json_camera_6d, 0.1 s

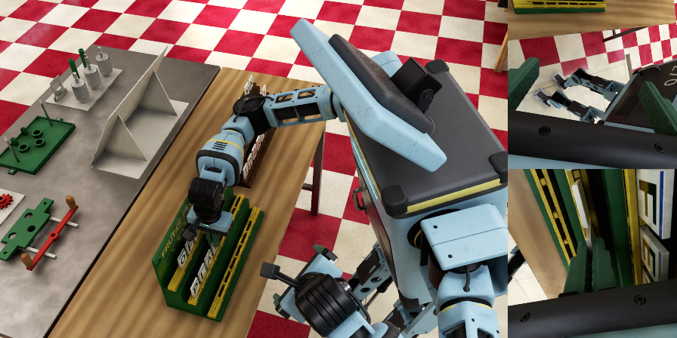R -110 200 1379, 4 68 74, -95 -21 24, 4. L 86 202 956, -10 -1 99, 63 -77 6, 110. Base. Camera 1253, -4 -68 -73
{"right": {"position": [-0.110, 0.200, 1.379], "rotation": [-0.322, 0.705, -0.632, -0.946, -0.213, 0.244], "gripper": 0.004}, "left": {"position": [0.086, 0.202, 0.956], "rotation": [-0.766, -0.637, -0.087, 0.634, -0.771, 0.057], "gripper": 0.110}, "base": [0.000, 0.000, 0.000]}

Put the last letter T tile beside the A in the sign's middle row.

{"right": {"position": [-0.110, 0.202, 1.381], "rotation": [-0.321, 0.706, -0.632, -0.946, -0.213, 0.243], "gripper": 0.000}, "left": {"position": [0.087, 0.202, 0.955], "rotation": [-0.766, -0.637, -0.087, 0.634, -0.771, 0.057], "gripper": 0.110}, "base": [0.000, 0.000, 0.000]}
